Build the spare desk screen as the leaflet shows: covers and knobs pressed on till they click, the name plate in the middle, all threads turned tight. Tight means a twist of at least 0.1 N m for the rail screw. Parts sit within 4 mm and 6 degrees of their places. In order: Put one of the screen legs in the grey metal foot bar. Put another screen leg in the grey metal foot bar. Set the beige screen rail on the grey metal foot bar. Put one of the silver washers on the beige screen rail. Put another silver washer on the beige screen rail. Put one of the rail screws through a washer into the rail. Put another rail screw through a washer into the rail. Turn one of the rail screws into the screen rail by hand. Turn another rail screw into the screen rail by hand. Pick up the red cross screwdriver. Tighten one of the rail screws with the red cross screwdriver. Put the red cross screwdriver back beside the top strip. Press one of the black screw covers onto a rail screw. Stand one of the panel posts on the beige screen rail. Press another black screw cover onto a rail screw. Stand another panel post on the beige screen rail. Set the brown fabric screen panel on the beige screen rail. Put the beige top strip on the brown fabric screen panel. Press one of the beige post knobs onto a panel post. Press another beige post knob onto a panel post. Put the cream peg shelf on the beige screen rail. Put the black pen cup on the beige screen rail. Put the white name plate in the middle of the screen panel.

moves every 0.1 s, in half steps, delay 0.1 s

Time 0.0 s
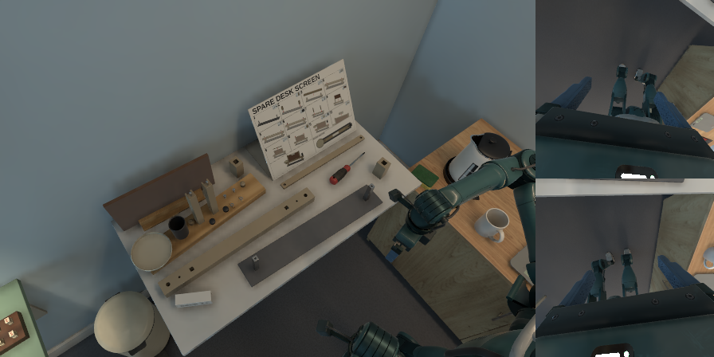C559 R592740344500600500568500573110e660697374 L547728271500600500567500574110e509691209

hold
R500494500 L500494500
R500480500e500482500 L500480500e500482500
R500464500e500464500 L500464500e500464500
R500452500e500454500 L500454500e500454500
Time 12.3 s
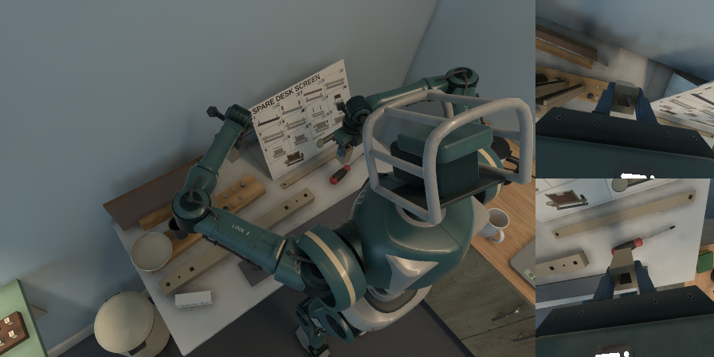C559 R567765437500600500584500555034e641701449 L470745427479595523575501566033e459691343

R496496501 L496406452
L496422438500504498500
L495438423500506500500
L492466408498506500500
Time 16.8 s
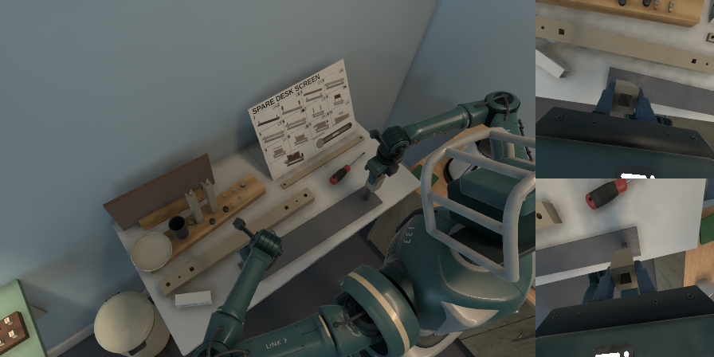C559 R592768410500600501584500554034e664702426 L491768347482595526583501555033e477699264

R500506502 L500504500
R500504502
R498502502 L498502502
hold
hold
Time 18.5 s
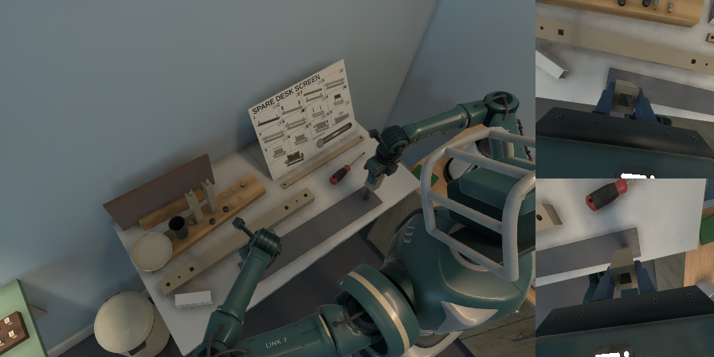C559 R591769410500600500584500554034e663702427 L490768347483595526583500555033e477699263

R505500495 L505502495
R506500499 L507500497
R508500502 L508500500
R503500503 L504500501
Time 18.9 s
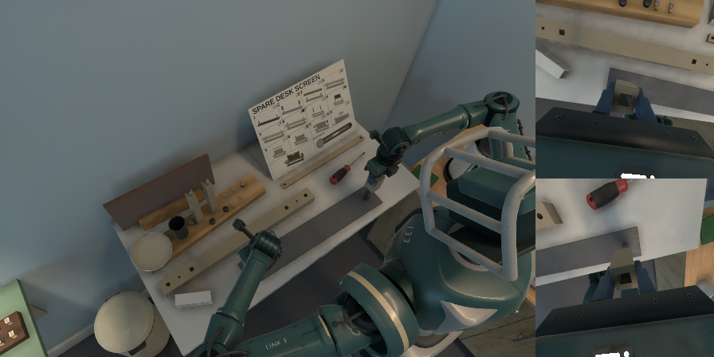C559 R592769410500600501584500554034e664702426 L491769347481595527583501555033e477699263

R498500502 L500500500
R496502499 L500502500
R498504500 L500504500
hold
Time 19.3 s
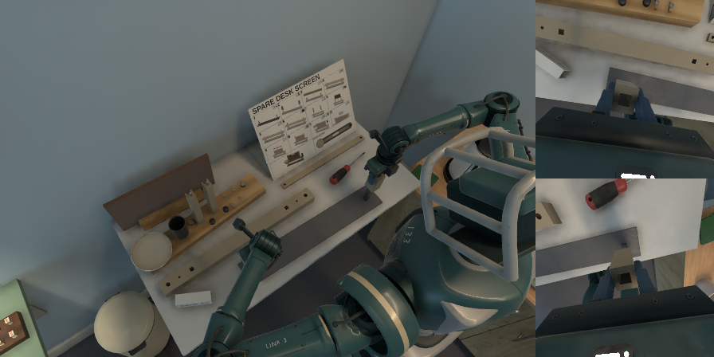C559 R592769410500600500584500554034e664702426 L491769347482595526583500555033e477699264

hold
hold
R500498500
R500494500
R500488500
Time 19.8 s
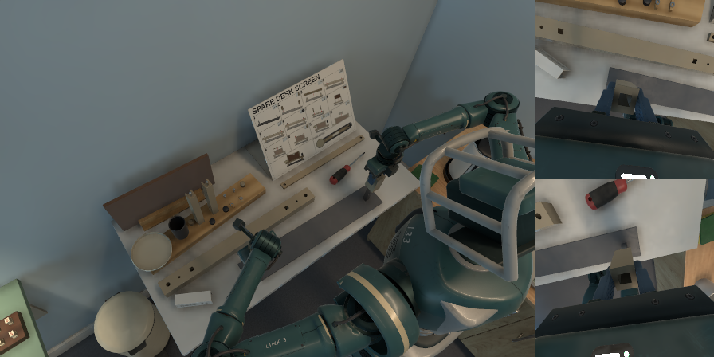C559 R592768410500600500584500554034e664702426 L491769347482595526583500555033e477699264

R500486500
hold
hold
hold
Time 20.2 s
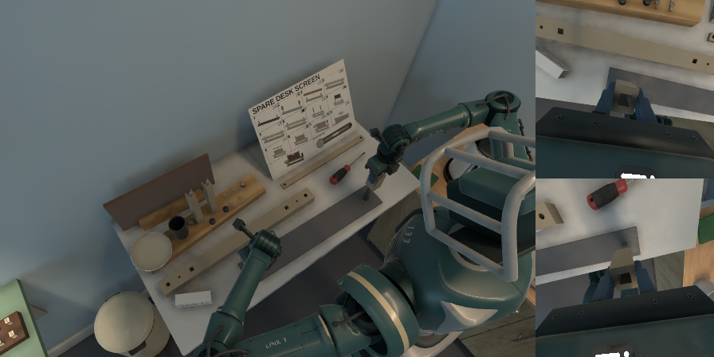C559 R592766410500600500584500554034e664701427 L491769347482595526583500555033e477699264

hold
R500504502
R498508502500502502500
R498510500
R500508500
R500508500
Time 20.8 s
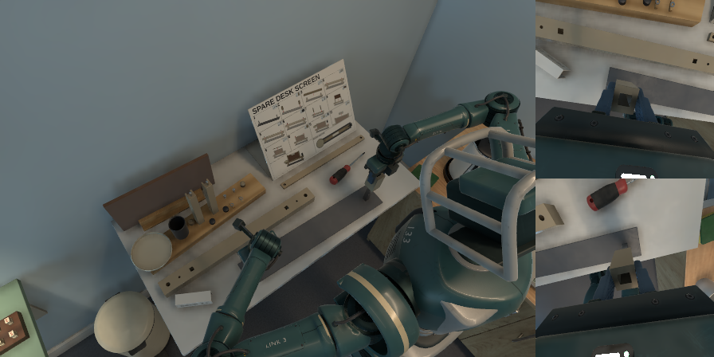C559 R591768410499600500584500554034e664702426 L491769347482595526583500555033e477699264

hold
hold
hold
R500512500 L500510500
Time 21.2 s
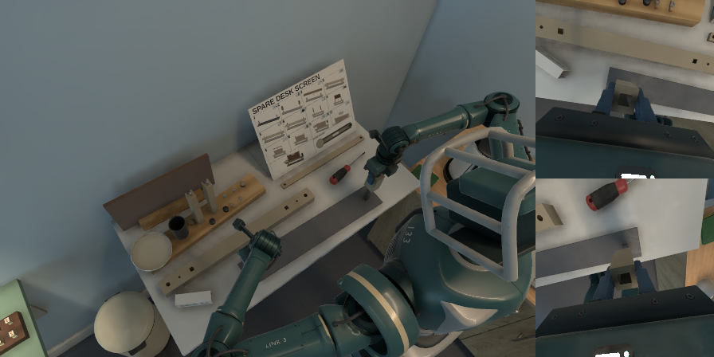C559 R591769411499600500584500554034e664703426 L491769347482595526583500555033e477699264

R500526500 L500524500
R500542500 L500542500
R500554500 L500556500
R500562500 L500562500
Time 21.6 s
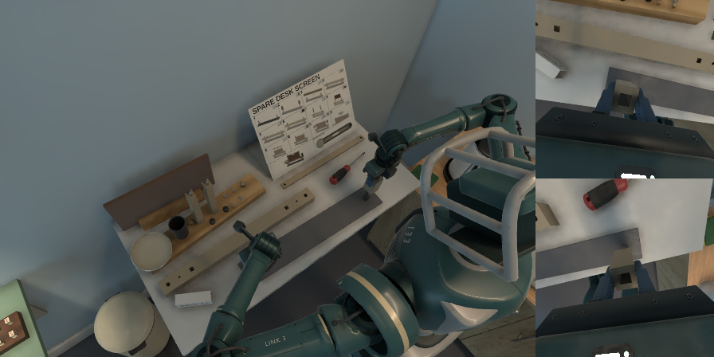C559 R591774410499600500584500554034e663705426 L491774347482595526583500555033e476701265

R500562500 L502560500
R500554500e486516499 L500554498
R500544500e488512499 L500546498
R500530500e492512498 L500532498
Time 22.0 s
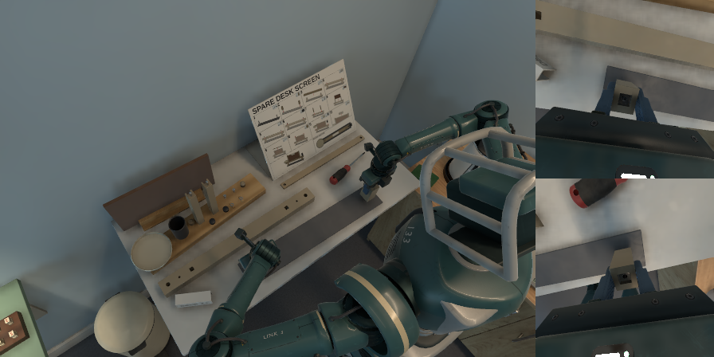C559 R591787411500600500584500554034e661710426 L491787347482595526584501555033e476705269

R500518500e498512498 L502518500
R500508500
L500502498
hold
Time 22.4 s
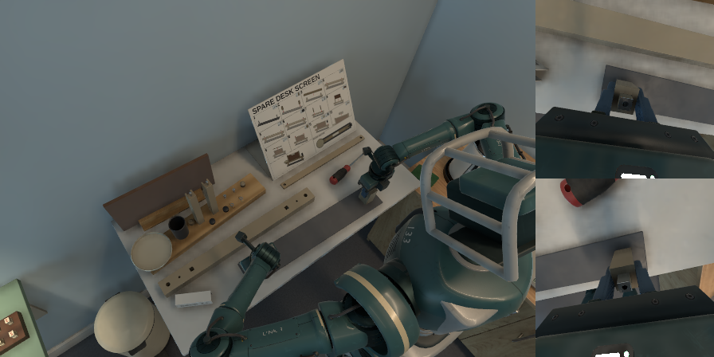C559 R591792411500600500584500554034e661712426 L491792347482595526584501555033e476706270

hold
L500500500
hold
hold
hold
R500500500500500500524 L500500500500500500524
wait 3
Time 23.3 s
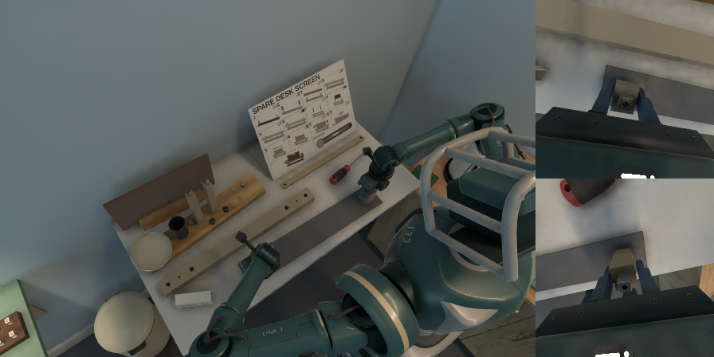C559 R591792411500600500584500554044e661712426 L491792347482595526584501555044e476707270

hold
hold
R500496502 L500498500
R500488502 L501490496
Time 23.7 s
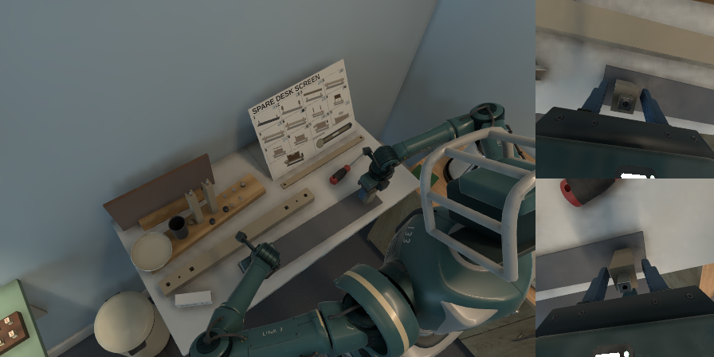C559 R591792411500600500584500554058e661712426 L491792347482595526584501555057e476706270

R500474500 L504476493
R500456498 L509458488
R500440500 L511444486
R500434500 L510438484
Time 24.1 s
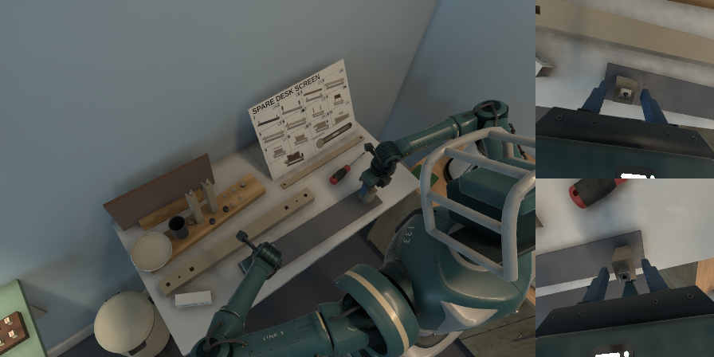C559 R591783411499600500584500554058e662708426 L492783345482595526584501555057e476703266

R500442500 L509444486
R500460500 L507462489
R500478500500516500500 L503478495503484495500
R500492500500560500500 L500490498510444484500
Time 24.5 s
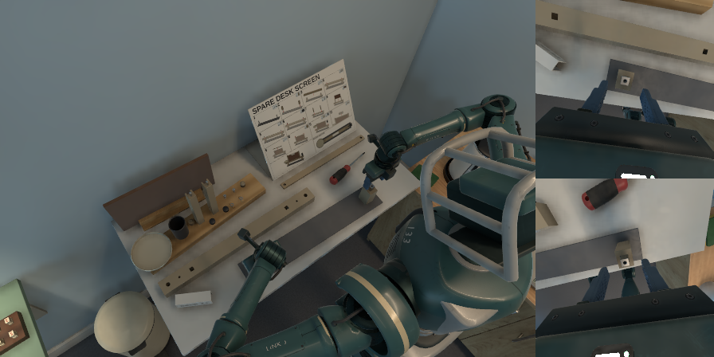C559 R591773411499600501587500550058e664705426 L494774342482595526581499559057e478701261

R500498500498596500500 L502498500516410475500
R500500500498610500500e498502500 L502502500519396471500
R500500500498612500500 L500500500519394469500
R500500500500612500500 L500500500519394469500
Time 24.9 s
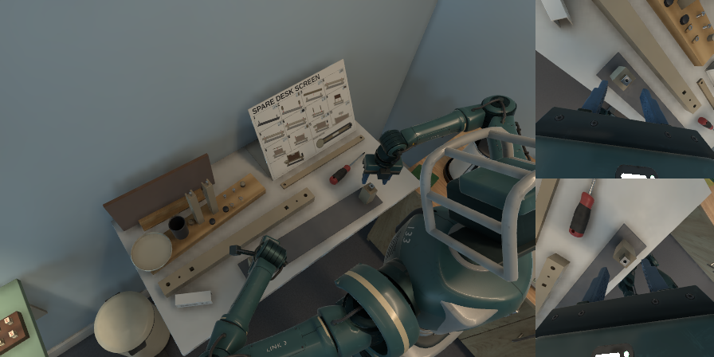C559 R591773411499600500597501476058e664706426 L494774342482595526520478595057e478702260

R500502500500612500500 L500500500519394469500
R500502500500610500500 L500500500519394471500
R500500500498610500500 L500500500519394471500e498498500
R500498500498610500500 L500500500519396471500
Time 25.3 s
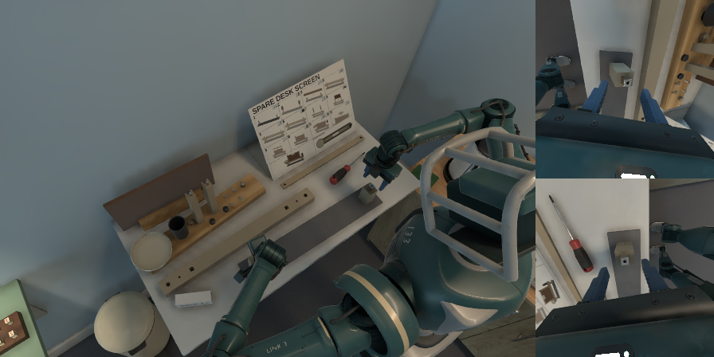C559 R591773411500600500548500412058e664709426 L494774342482595526442469575057e478702260

R496502499498600500509 L500500500521394470500
R488504499498566500500 L500502500519394469500
R475508494496542499500e474506504 L500500500519394469500
R459512491493544496500e457510507 L500500500519394471500
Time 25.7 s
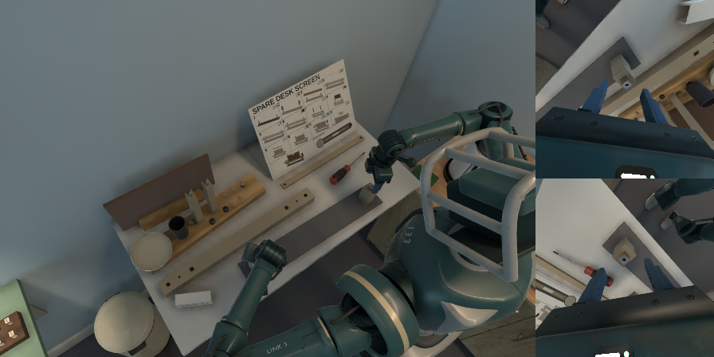C559 R589774410500600498495498400067e662711426 L494774342483595526402480506057e478703260

R447516490491558496500e441516505 L500496500516408475509
R437520488489566495500 L500486500508442483500
R433520487486570497500 L490478498503462488500
R433518487486572497500 L470478497499460487500
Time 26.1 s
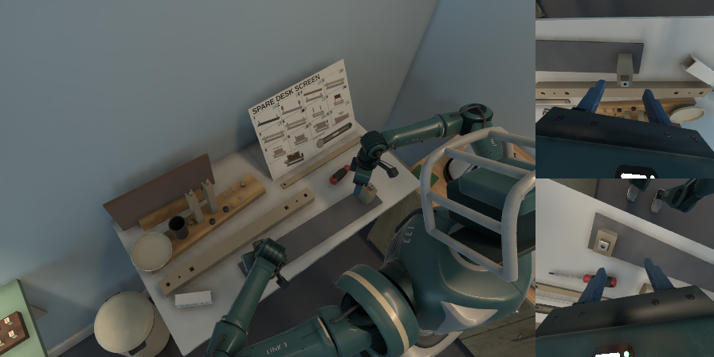C559 R576778408500599490450491414067e649716426 L493771342483596524410495457066e478702260

R431518487489572495500 L449484499497448485500
R429520488489572495500 L431494497496440481500
R429520488486574497500 L420504498497436479500
R431520488486574497500 L420514498496434481500
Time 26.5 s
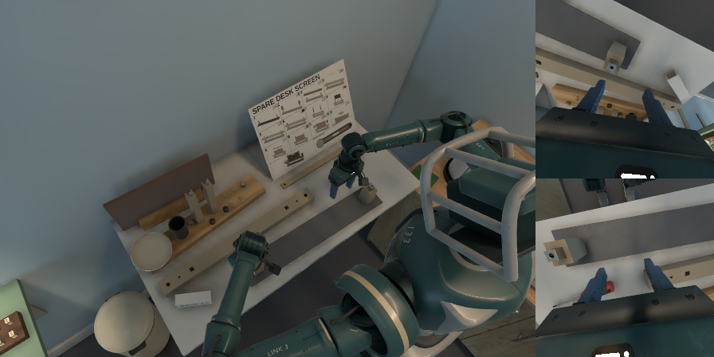C559 R562782405497598482416488447067e640720425 L482770342487598517432503427066e478701260

R431520488489572495500 L424524499496434481500
R428520490489572495500 L427534498496436481500e492506525
R427518490488574497500 L429540498496436481500e492508527
R430518490486572497500 L432544501498436481500e491510533
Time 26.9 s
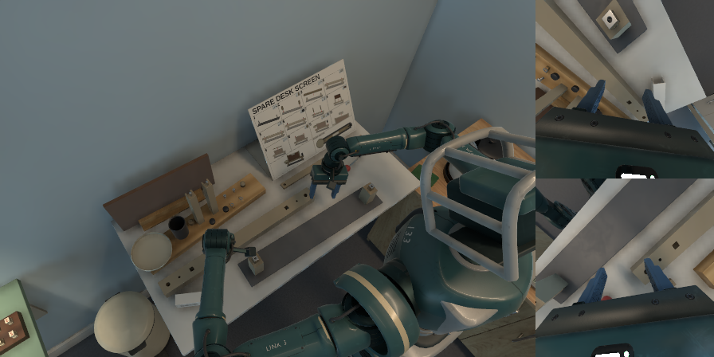C559 R547786403488597477401488500067e629726421 L465776341495600509476507403066e477703263

R430520490487572495500 L432548501498434481500e492516535
R428520492489574495500 L432550501496434481500
R430520490489572495500 L434552500496436481500
R436518492488566497500 L438548500498440483500
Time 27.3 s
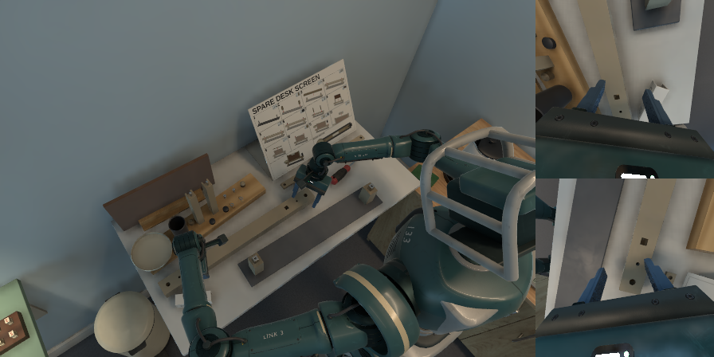C559 R530791401478595478419495559067e617731414 L449788341508599507532504405066e475708274

R446514494490556498500 L449538501499450485500
R462510496492542498500 L463528500498464489500
R476506497496526499500 L477516501499478494500
R490502500 L492506500
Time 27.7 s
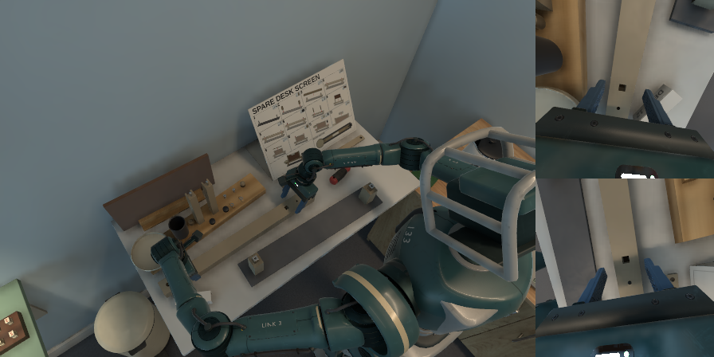C559 R521794400472594480442500581067e611733410 L441794342515598509557499418066e475712281

R498500502500502500500 L498502500500498502500
R500500500
hold
R498504500 L498502500
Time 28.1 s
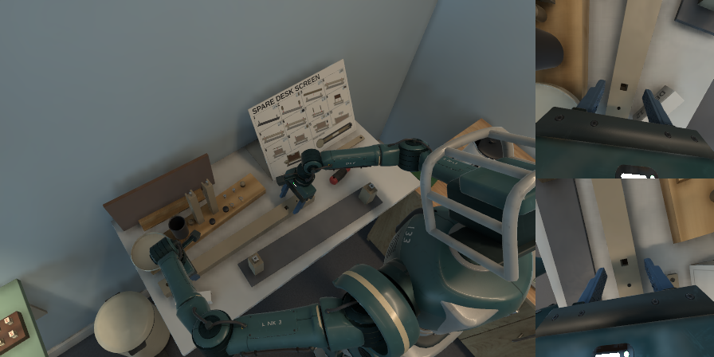C559 R521794400472594481443500582067e610733409 L441794341514599509558499419066e475712281

R496510499 L500510500
R495522495 L502520502
R492536492 L503534505
R488540491500502500500 L503540507
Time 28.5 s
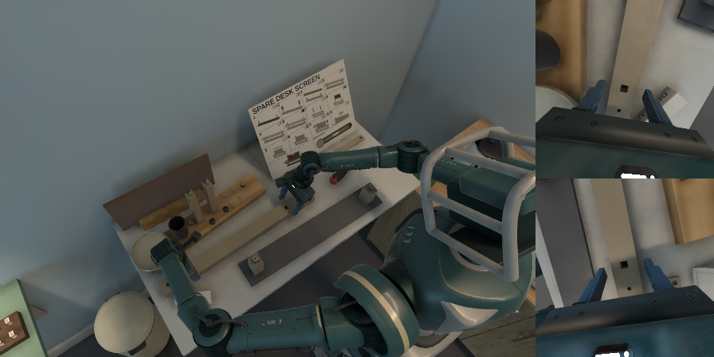C559 R520797399472594481443500582067e609734408 L441797342514599509558500419066e475713282

R491532494 L503534505
R493520496 L502520502
hold
hold
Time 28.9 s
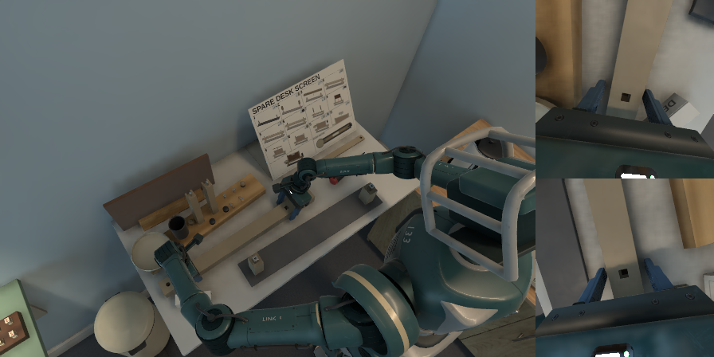C559 R518803398472594481443500582067e607736405 L441803343514599509558499418066e476716285

R500500500500500500460 L500500500500500500460
R500500500500500500460 L500500500500500500460
R500500500500500500460 L500500500500500500460
R500500500500500500460 L500500500500500500460
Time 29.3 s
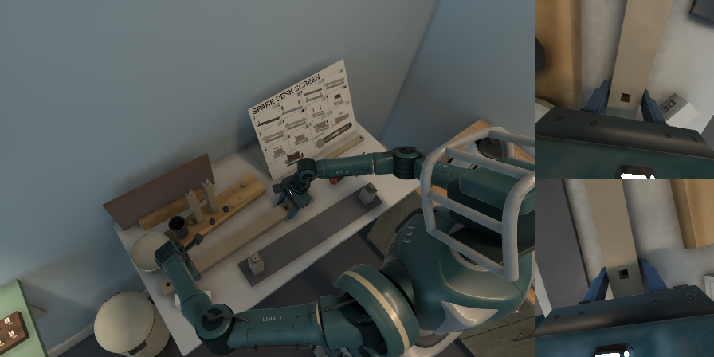C559 R518803398472594481443500582048e606736405 L441803343514599509558499418048e476717285

R500500500500500500490 L500500500500500500490
R500500500500500500490 L500500500500500500490
R500500500500500500490 L500500500500500500490
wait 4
R500486500 L500486500
R504472501 L502472500
R519452506 L517452506
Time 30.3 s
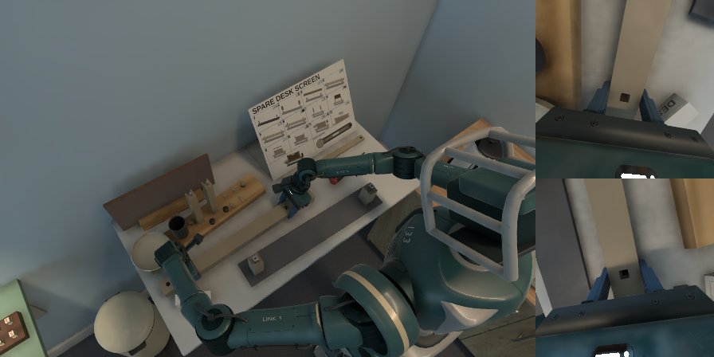C559 R518802398472594481443500582048e607736405 L441803343514599509558499418048e476716284

R541442511 L538442513
R563438518 L561438520
R580446520500502500500 L576446525
R589450524 L584450527500502498500
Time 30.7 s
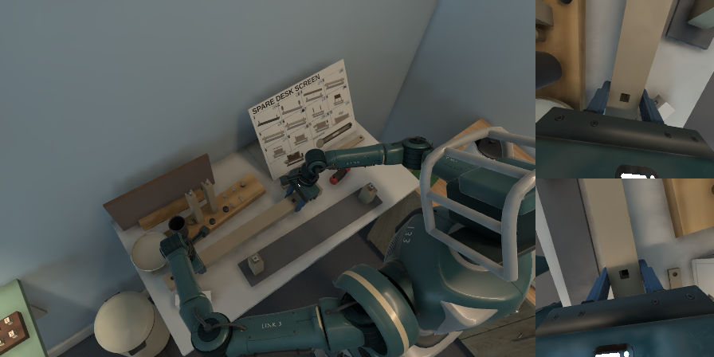C559 R528790401472594482444500583048e621732415 L451790346513599509557500418048e475710277

R589452524 L586452528
R591454525 L588454528
R591460525498502500500e593476525 L588458528500502498500
R595466526e596474520 L589464530e497490514
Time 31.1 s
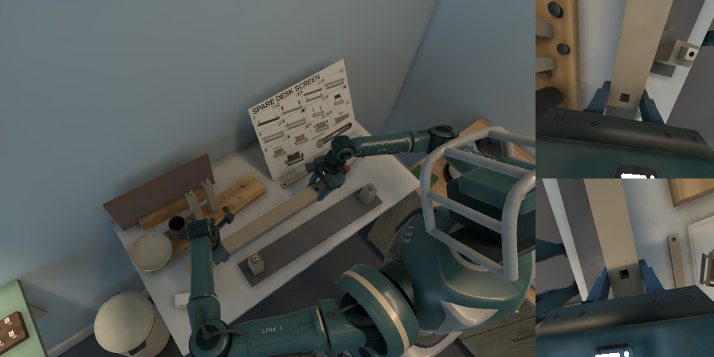C559 R547780406472594482445500583048e640728422 L470781352513599509556500417048e475707276

R597470526500502500500e598472512 L591470531
R593476525 L589476530501502496500
R585484523 L582482527
R564490517 L562488518
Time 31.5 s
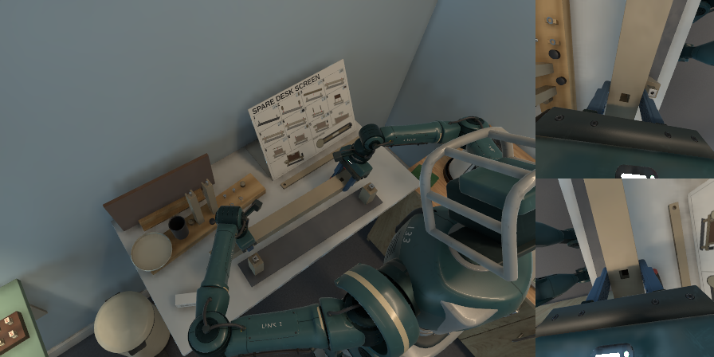C559 R565774410471594482446499584048e656723423 L487775358513599508555500417048e474706280

R539494511500500500500 L536492512
R517496506 L515496505
L503498503
hold
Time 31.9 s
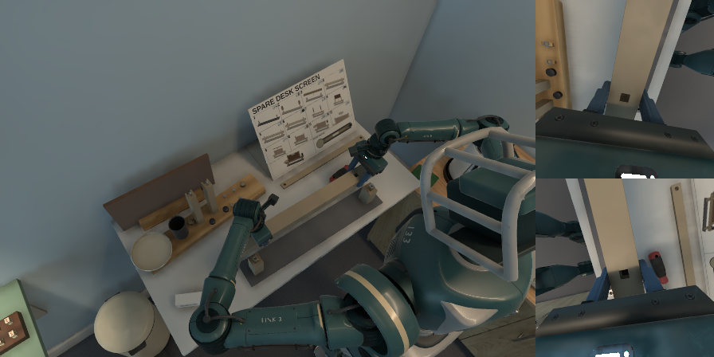C559 R575773413471594482446500584048e665721422 L496774361513599508555500417048e474707284

hold
R508502492 L506500491500500498500
R515506481 L513502480500500500500
R524510466 L522506466
R530512458500500500500 L528510457
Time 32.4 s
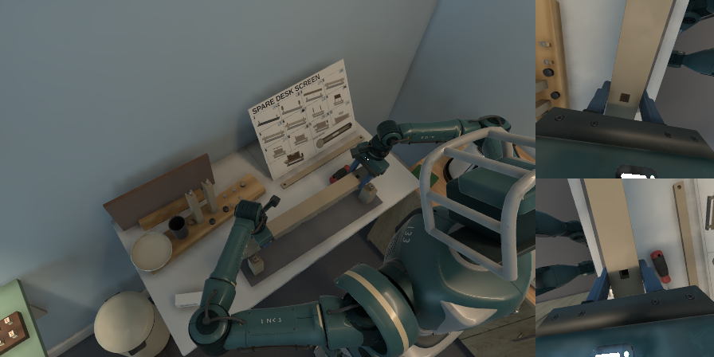C559 R577774410471594482446500584048e669721421 L498774358513599508555500416048e474707281

R524510466 L522510466
R513508480 L513508480
R506510493 L504508493
R502512498 L500510498
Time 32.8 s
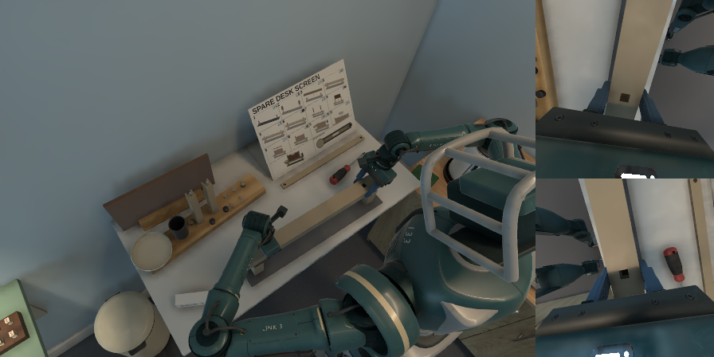C559 R581776404471594482447500585048e672722419 L502776352513599508555500416048e475707277

R500512500 L500510500
R500510500 L500510500
R500504500500500500500
R500500500
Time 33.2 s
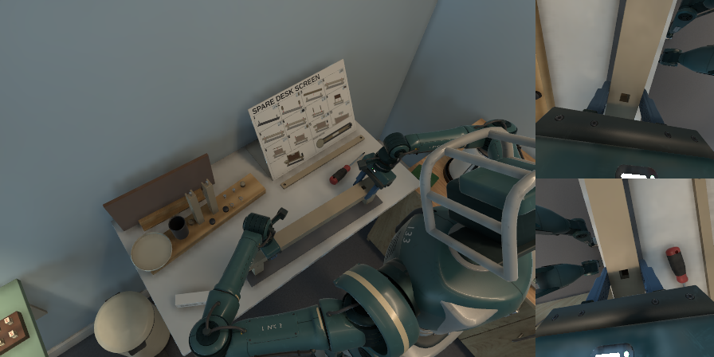C559 R581778404471594482447500585048e672723419 L502779352513599508555500416048e475708277

hold
hold
R500506500 L500506500
R500514500 L500514498
R500516500 L500516498
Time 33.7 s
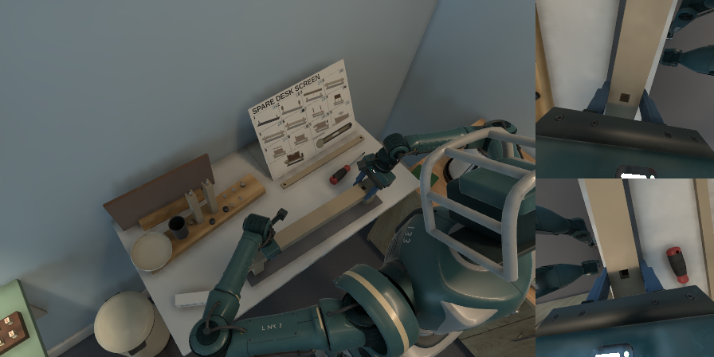C559 R581779404471594482447500585048e672723419 L502780352513599508555500416048e475708277

R500512502 L500512500
hold
hold
R500502500500500500518 L500502500500500500518
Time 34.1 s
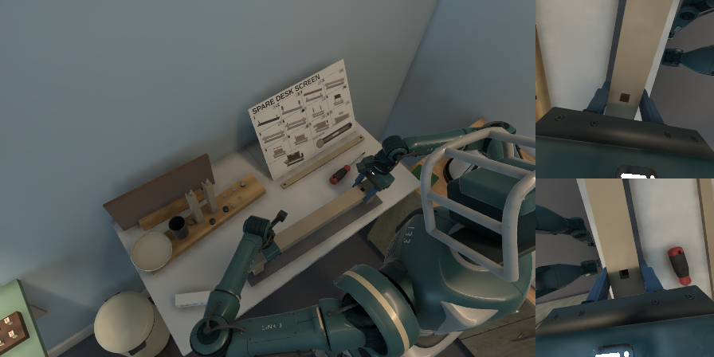C559 R581781404471594482446500584048e671724419 L502782352513599508555500416048e475709278

hold
hold
hold
R502498500 L500498500
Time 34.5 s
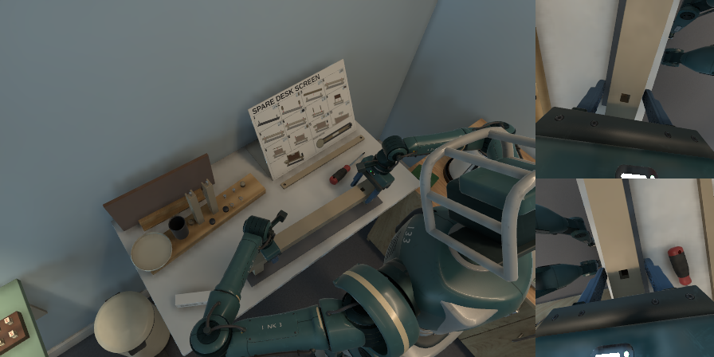C559 R581782404471594482446500584066e671724419 L502782352513599508555500416066e475709278

R505486503 L498486500
R507470506 L497470497
R501450513 L497448495500508500500
R490438518500500498460 L499432494500522502460
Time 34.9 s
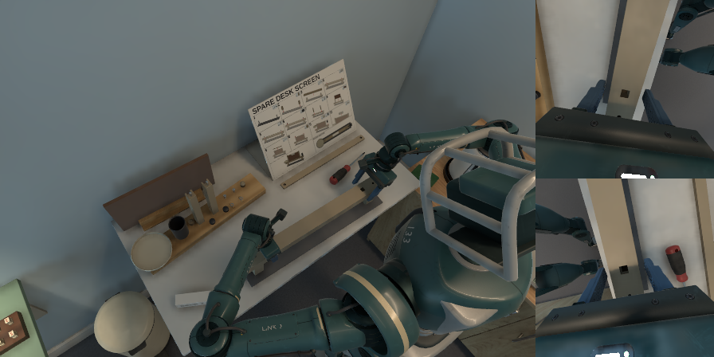C559 R582775405471594482446500584066e672722419 L502776351513599508553500415066e475707276

R454460522503498495460 L509444498501544504460e496476507
R417492522506496491460 L516466500501564506461
R399512522506496491468 L522480501500572508500
R397522522506498491500e381508510 L524484501502574509500
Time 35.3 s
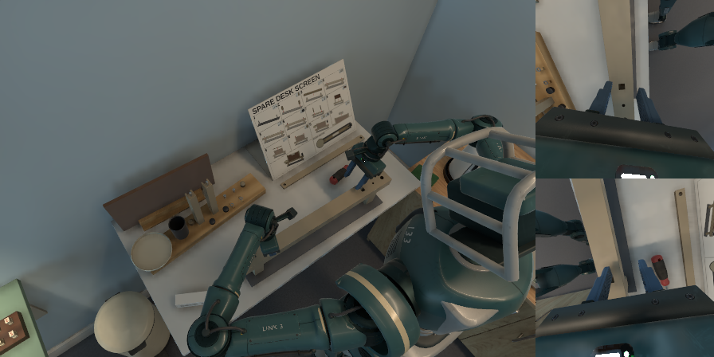C559 R567771410476596484445500583038e655723423 L505767351511599503514502401035e474704279

R401534521506498491500 L524486501502574509500
R407544520508498492500 L524486501500574508500
R418554518508498494500 L524484503500574508500
R427558516508498494500 L524484503503574507500
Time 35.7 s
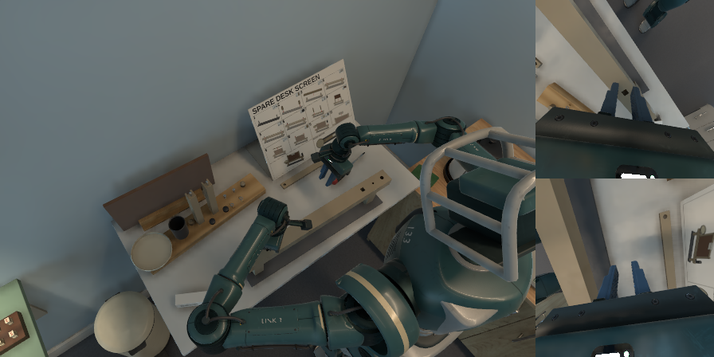C559 R547780415483598488443501582024e631725422 L510763351505600499459501409023e473704285

R448546513505500495500 L522486503503570507500
R468528507503500497500 L520488502503564507500e499488522
R487516503 L516490502501548504500
L510494500499530504500
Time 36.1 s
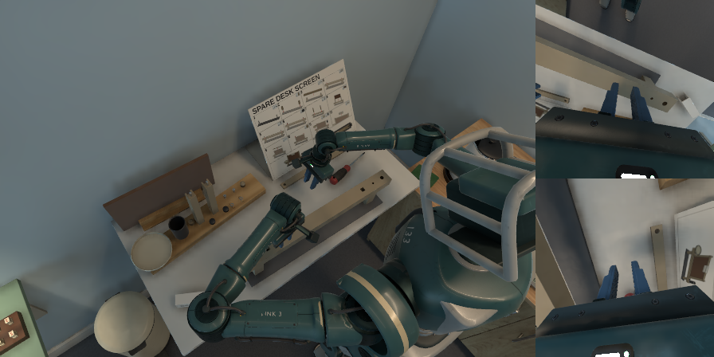C559 R539787416487599490443501582024e621726418 L514761352501600500424500435023e473703289

L506498499500514502500
L502498500
hold
hold
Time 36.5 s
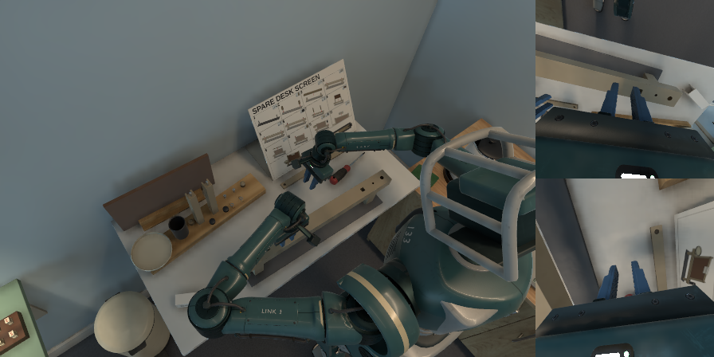C559 R539787416486599490443500582024e621726418 L515760352499600499418499442023e473702290

hold
B502503500
B505508500
L498502500 B508514500
B511520500
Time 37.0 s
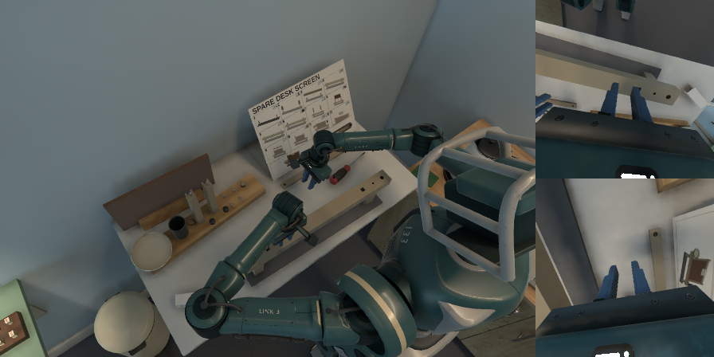C559 R535787416486599490443500582024e617726418 L511760352499600499419499442023e470702290

B513525500
B516529500
B518533500
B519535500
